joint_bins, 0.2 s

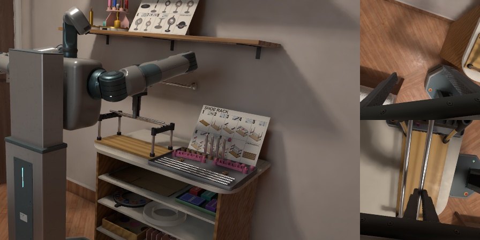R joints 106 19 -105 110 -78 76 1, 522 -19 192, 0 -1 -100, -100 5 0, 12. L joints 93 84 -75 123 -80 105 -117, 419 482 260, 0 0 -100, 39 -92 0, 128. Torso joints 664. Base. Camera -956 -1132 602, 85 47 -22, 50 -86 8

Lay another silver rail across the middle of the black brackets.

125 127 126 128 125 126 129 0 128 128 128 128 128 128 128 255 128 128 128 128
